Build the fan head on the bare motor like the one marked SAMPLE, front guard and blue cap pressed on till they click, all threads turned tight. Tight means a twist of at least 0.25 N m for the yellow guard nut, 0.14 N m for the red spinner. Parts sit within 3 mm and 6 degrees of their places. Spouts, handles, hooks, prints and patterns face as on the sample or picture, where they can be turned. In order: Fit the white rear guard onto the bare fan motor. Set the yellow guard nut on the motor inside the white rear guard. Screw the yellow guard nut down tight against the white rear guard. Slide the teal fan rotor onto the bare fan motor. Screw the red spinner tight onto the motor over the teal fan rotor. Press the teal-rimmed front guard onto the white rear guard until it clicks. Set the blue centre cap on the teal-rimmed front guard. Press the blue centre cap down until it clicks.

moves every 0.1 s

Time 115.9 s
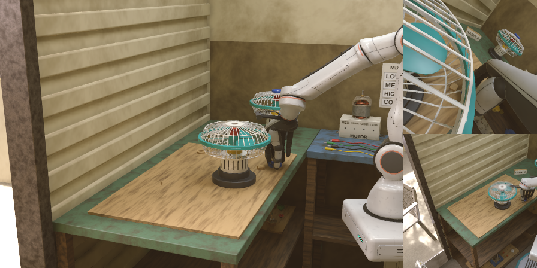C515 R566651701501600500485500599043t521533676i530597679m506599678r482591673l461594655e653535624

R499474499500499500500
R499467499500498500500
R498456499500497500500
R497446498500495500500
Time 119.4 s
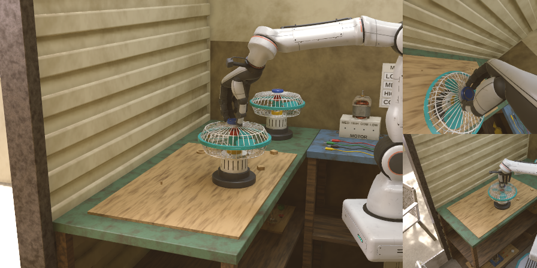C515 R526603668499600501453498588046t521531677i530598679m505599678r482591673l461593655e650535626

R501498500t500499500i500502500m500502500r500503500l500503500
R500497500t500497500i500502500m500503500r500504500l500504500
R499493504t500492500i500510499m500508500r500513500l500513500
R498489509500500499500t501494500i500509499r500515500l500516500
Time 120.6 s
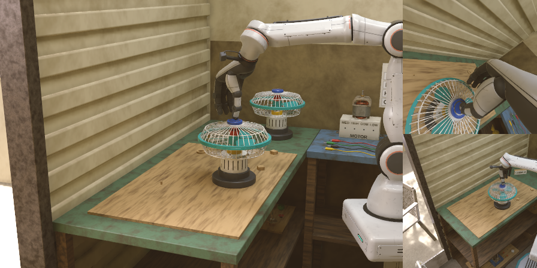C515 R523600680500600500453500588063t521523676i530608678m505608678r482609673l461612655e643535628

R501518500
R501520500
Rt500502501
hold
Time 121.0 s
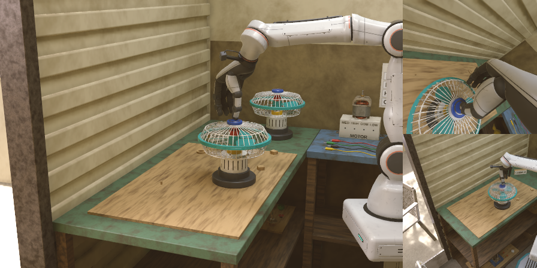C515 R523601680500600498453502588062t521524676i530608678m505608678r482609673l461612655e642535628

hold
R501510500t500495501i500506500m501507500r500506500l500506500
R501501500t501487501i500512500m501512500r500512500l500512500
R501487500t500482501i500513500m500513500r500513500l500513500
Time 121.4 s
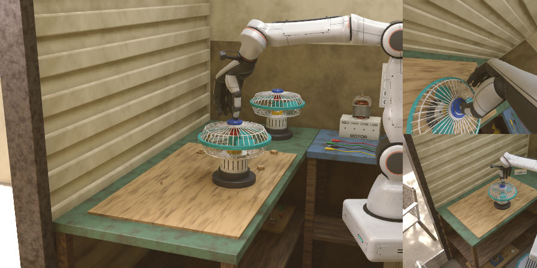C515 R523601680501600498453503588070t521523677i530614678m506614678r482614673l461618655e642535628

R502473499t500481500
R507461497t500494500
R514461495t500501500
R522466493t500504500
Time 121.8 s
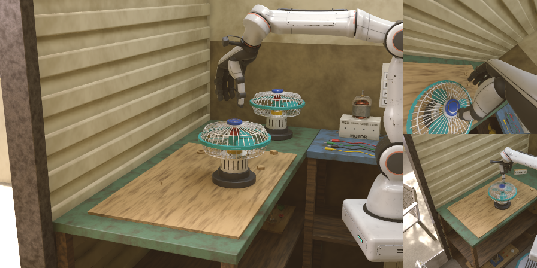C515 R525587679500600501454499589093t521508677i530622678m505622678r482623673l461626655e645535627

R527473492
R527482492
R522492493
R512498496
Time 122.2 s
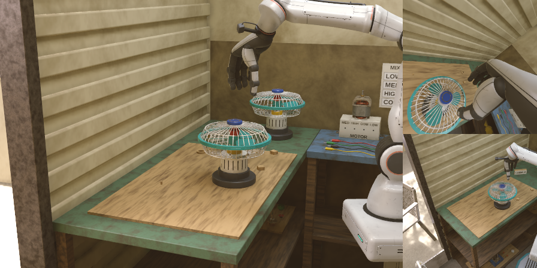C515 R536578676500600501453499589090t522510677i530622678m505622678r482623673l461626655e655535625

Rt500501500
hold
hold
hold
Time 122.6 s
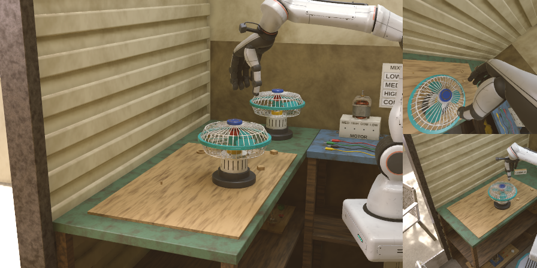C515 R537579675500600501453499589090t522511677i530622678m505622678r482623673l461626655e656535625

hold
hold
hold
hold
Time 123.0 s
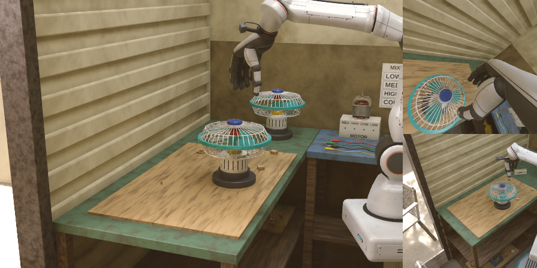C515 R537579675501600501453499589090t522511677i530622678m505622678r482623673l461626655e656535625

hold
hold
hold
hold
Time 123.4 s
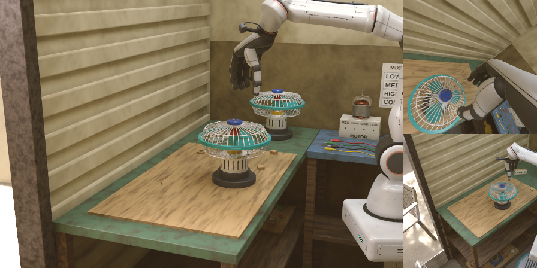C515 R537579675501600501453499589090t522511677i530622678m505622678r482623673l461626655e656535625

done
